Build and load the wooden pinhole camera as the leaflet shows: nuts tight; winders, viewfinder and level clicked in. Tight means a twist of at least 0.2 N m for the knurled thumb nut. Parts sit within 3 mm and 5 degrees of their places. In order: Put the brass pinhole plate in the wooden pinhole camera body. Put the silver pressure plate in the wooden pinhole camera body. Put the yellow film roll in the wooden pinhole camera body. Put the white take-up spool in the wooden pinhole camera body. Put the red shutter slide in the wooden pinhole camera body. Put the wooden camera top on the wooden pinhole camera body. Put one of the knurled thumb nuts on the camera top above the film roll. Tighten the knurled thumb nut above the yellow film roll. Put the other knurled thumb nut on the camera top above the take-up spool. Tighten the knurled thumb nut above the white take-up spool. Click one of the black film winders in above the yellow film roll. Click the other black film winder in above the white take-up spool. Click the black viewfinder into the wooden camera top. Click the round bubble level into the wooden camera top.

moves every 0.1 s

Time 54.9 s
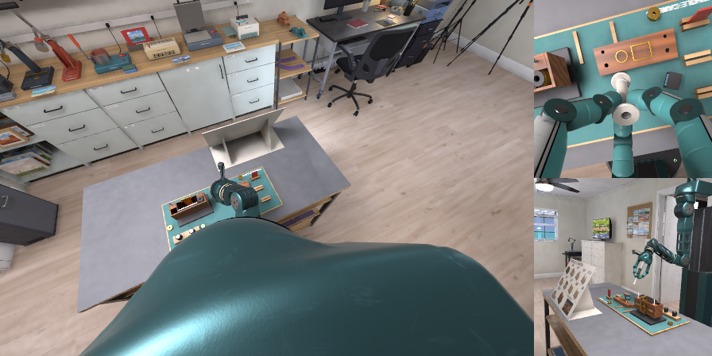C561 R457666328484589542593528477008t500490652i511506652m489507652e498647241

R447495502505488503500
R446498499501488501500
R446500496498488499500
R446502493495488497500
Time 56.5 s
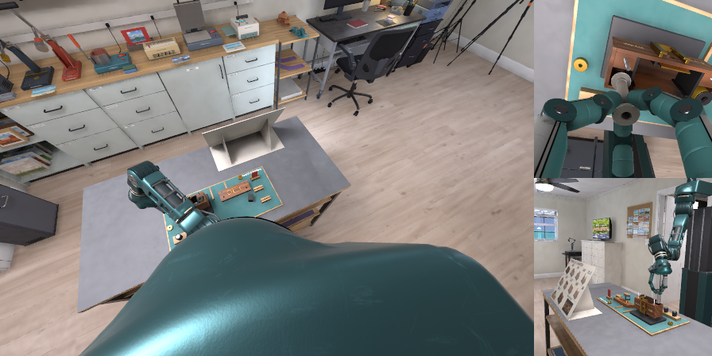C561 R397673314509600502598491520008t500490652i511506652m489507652e459631276

hold
R500503500t500508496i486493492m514493492
R500505500i486493492m514493492
R500506499i486493492m514493492
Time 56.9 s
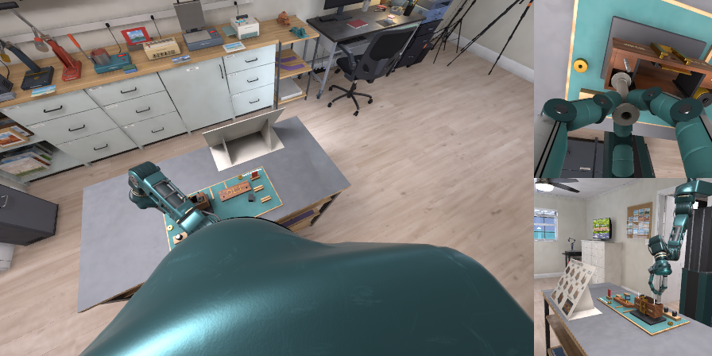C561 R398674314509600502598491520008t500490652i511506652m489507652e459631276

R500505500i486493492m514493492
R500506500i486493492m514493492
R500506500i486493492m514493492
Ri486493492m514493492
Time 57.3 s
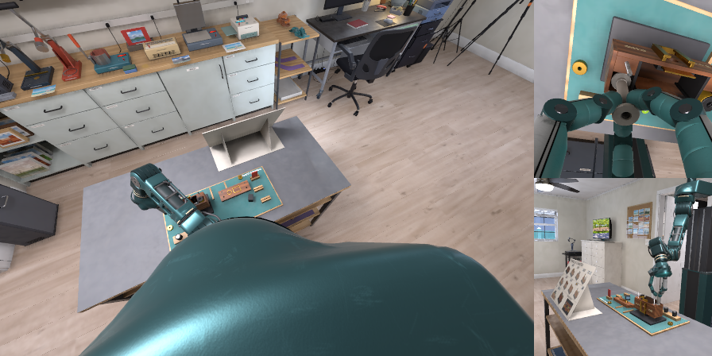C561 R397676314509600502598491520008t500490652i511506652m489507652e459632276

R500501500i486493492m514493492
Ri486493492m514493492
Ri486493492m514493492
R500501500i486493492m514493492
R500508500i486493492m514493492
R500516500i486493491m514493491
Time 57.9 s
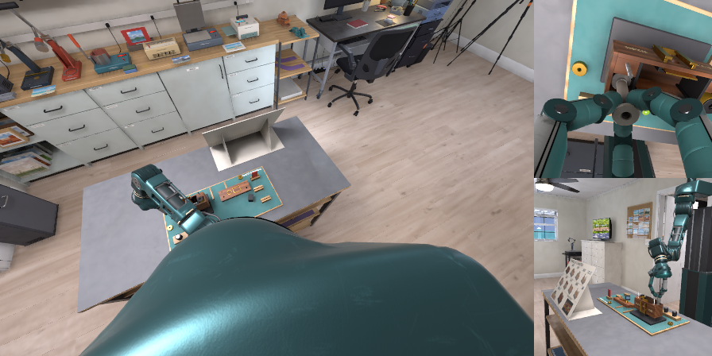C561 R397678314508600502598491520008t500490652i511506652m489507652e460632276

R501519500i486493491m514493491
R500517500i486493492m514494492
R500510500i486493492m514494492
Ri486493492m514494492
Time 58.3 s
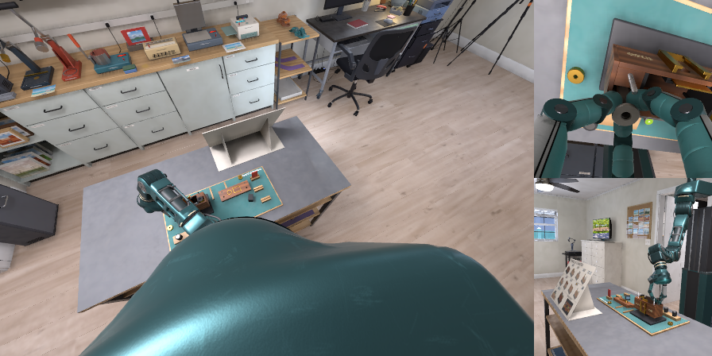C561 R397684314509600502598491520007t500490652i511506652m489507652e460633275

R500500500i486493492m514494492
Ri486493492m514494492
Rt500506497i489495494m511495494
R500499500t500502499i496498498m504498498
Rt500499500i501500500m499500500
R500499500t500499500i501501500
Rt500498500i501501500m499501500
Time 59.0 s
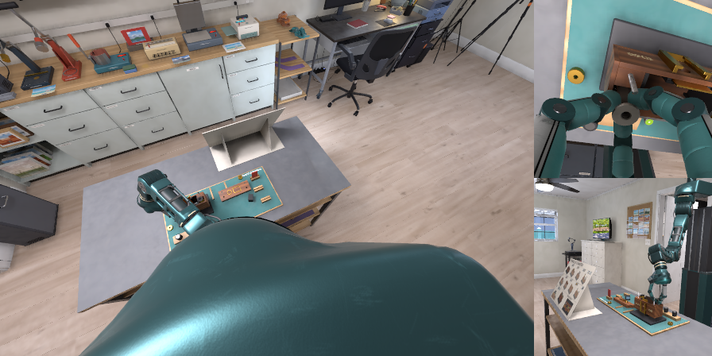C561 R397684314509600502598491520011t500488652i513507652m487508652e461633275

Rt500498500i502501500m498501500
Rt500493500i505503500m495503500
Rt500490500i508504500m492505500
Rt500491500i506503500m494503500
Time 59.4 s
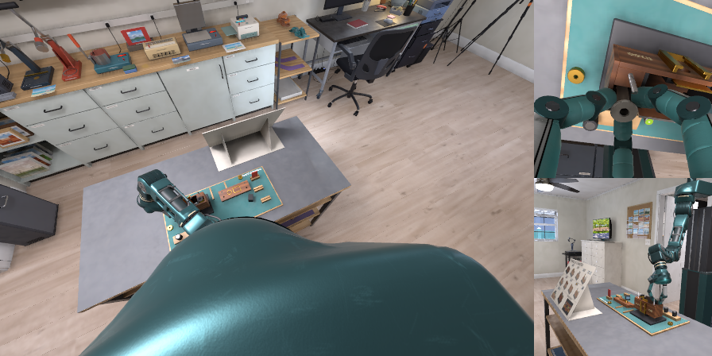C561 R397684314508600502598491520022t500482652i517510652m483510652e460633275

hold
hold
R501488500501500500500t500499500
R502478502502500503500
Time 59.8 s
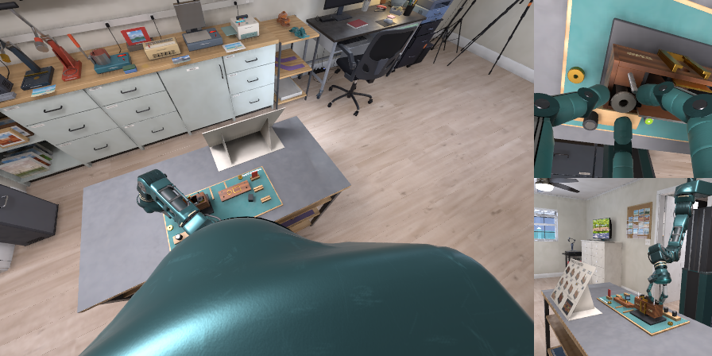C561 R398683314508600502598491520030t500477652i520512652m480512652e461633275

R508476510508501511500
R517482519514502518500t500502500i498499500m502499500
R526486527519502522500t500504500i496498500m504498500
R532489534521503522500t500504500
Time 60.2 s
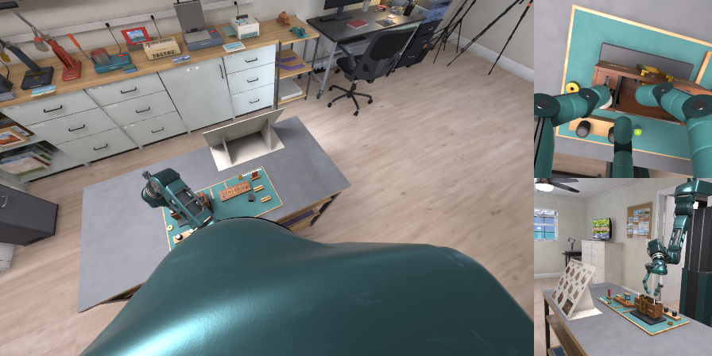C561 R403674322487597519598510518027t500478652i519511652m481511652e472640269

R537492538521504519500t500501499i498499499m502499499
R539495540520504514500t500505498i494496497m507496497
R541497540517504510500t500501500i499499500m501499500
R542498538514505506500t500504499i495497498m505497498
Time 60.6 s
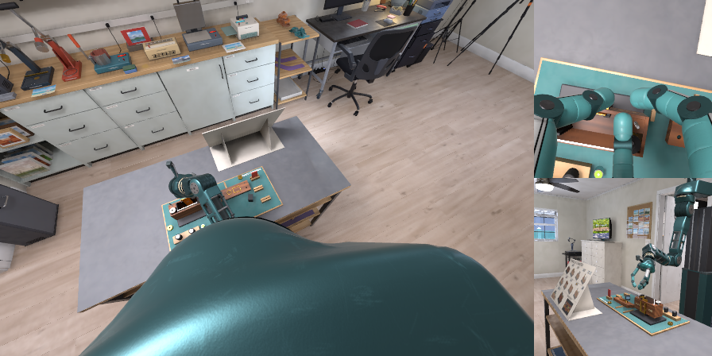C561 R417671338468583545595527518017t500482651i514508651m486508651e486645262

R545499536511506502500t500506498i492495496m508495496
R546500533508506499500t500499501i502501501m498501501
R548501531504506496500t500499501i501500501m499500501
R548501530500505494500t500496502i506504503m494504503
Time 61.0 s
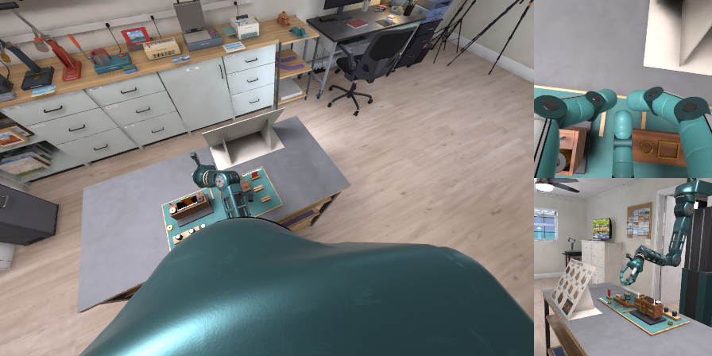C561 R436671353472577557596525513014t500483651i512507651m487507651e491645262

R550503528496505492500t500498501m497502502
R551505526492506491500
R551507523487506491500
R551508521482505491500i501500501
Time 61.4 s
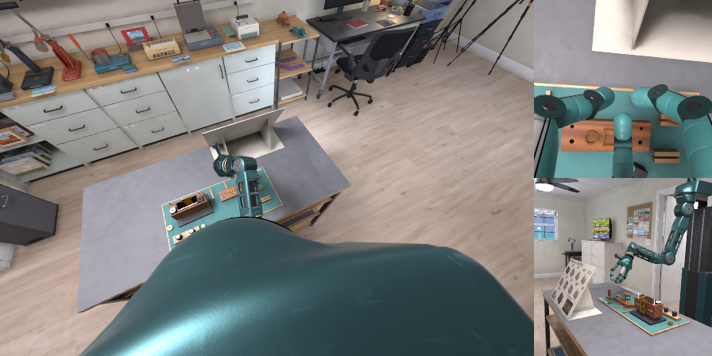C561 R458673364485585550599515504020t500482652i515509652m484509653e493642272

R551513519477505491500
R550517517474504492500
R543520513473504494500
R533522509475504495500
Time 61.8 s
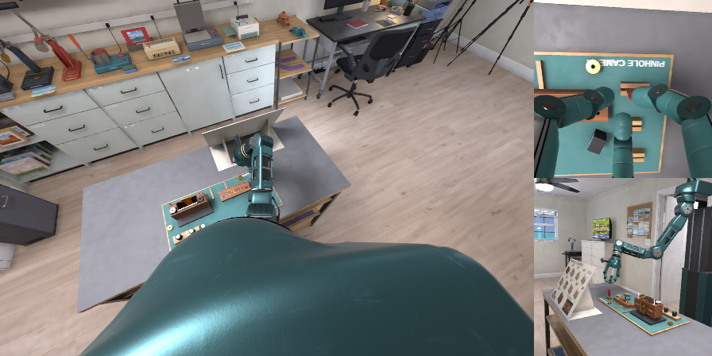C561 R478680370497598518600504495020t500482652i516509653m484509653e497632293

R520520504482503497500
R509516501490501499500
R503510500496501499500
hold
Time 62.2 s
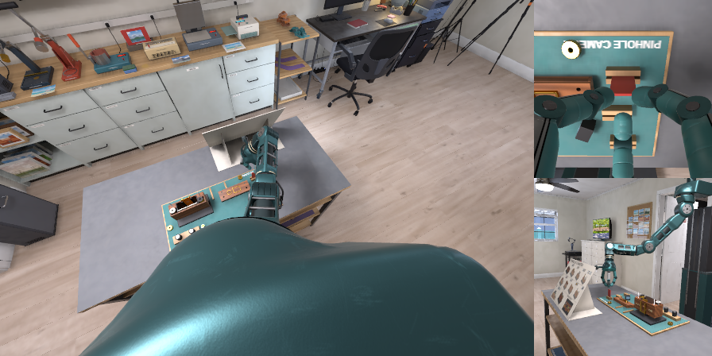C561 R484687370500600500600500492020t500482652i516509653m484509653e499624303

R499500500500500500500
hold
R500500500
R500502500
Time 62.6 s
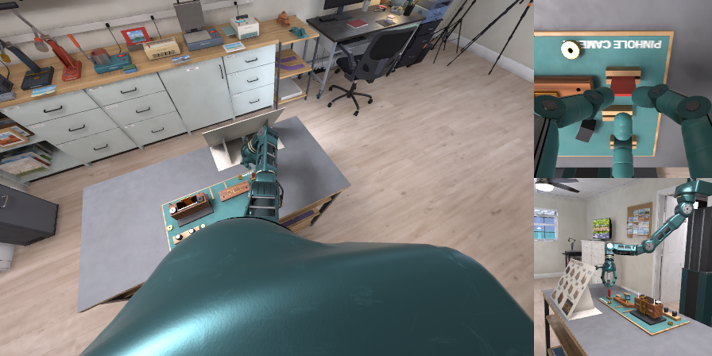C561 R483687371500600500600500492020t500482652i516509653m484509653e499624304

R500508499
R500515499
R500517500
R500515501t500503500i497498500m503498500
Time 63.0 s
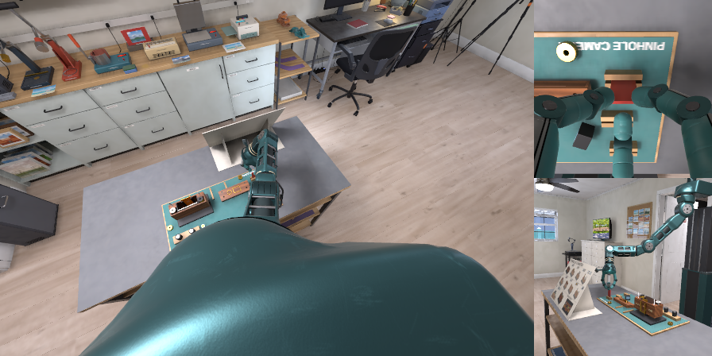C561 R483692371500600500600500492020t500482652i516509653m484509653e499623304

R500510500t500505500i495497500m505497500
hold
R500501500t500505500i495497500m505497500
Rt500505500i495497500m505497500
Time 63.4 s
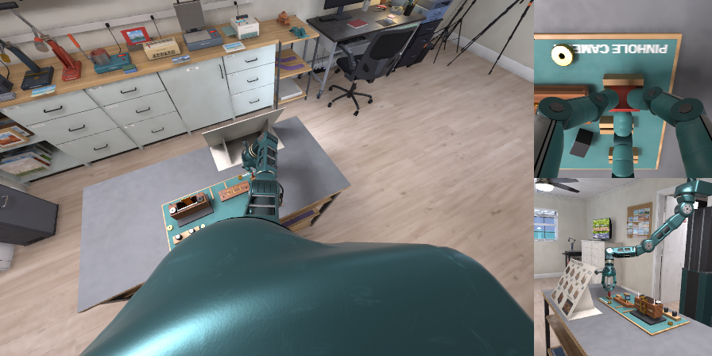C561 R483694370500600500600500492010t500487652i511507653m489506653e499622305

Rt500505500i495497500m505497500
Rt500500499i494497499m500500499
Rt500502499i496498498m505497498
R500499500t500506497i492495495m509495495
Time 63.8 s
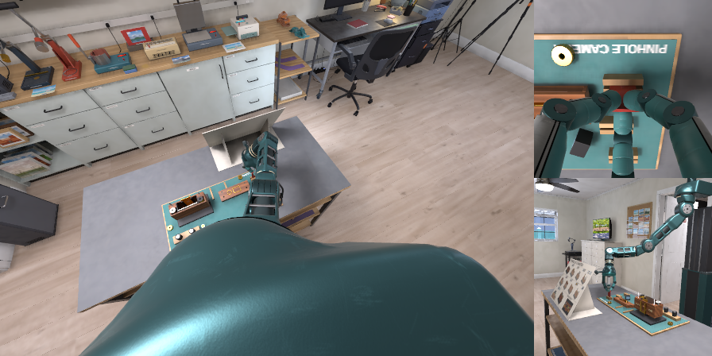C561 R483694371500600500600500492006t500489652i508505654m489506654e499622305

R500493500t500510496i489493492m514492492
R500486500t500510495i487493491m515491490
R500484500i488493492m515491491
R500486500
